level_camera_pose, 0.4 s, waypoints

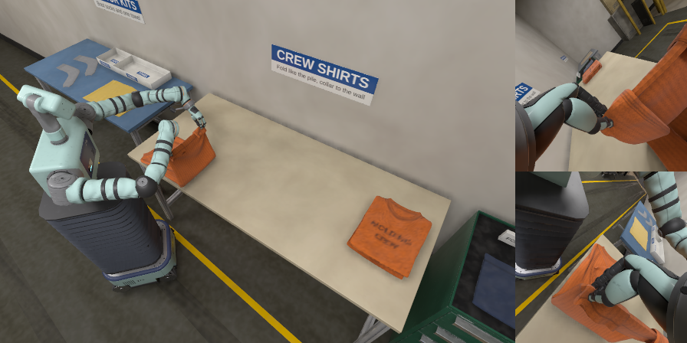R -478 1068 1011, 14 98 -12, -74 19 64, 3, tips 11 24 105, 18 39 104, 3 40 106. L -338 1069 1203, 15 98 -11, -80 19 57, 1, tips 12 -27 105, 18 -42 105, 3 -40 106. Base. Camera 1317, -2 77 64, 100 3 0
R380767503514598488426519564003t500500500i500500500m500500500 L415767551515598489420519557001t500500500i500500500m500500500 B500500500

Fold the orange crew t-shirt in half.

R385767500514598488426519564000t506536484i497480488m501487493 L420767548516598489420519557000t504466483i497522488m502511493 B486515500
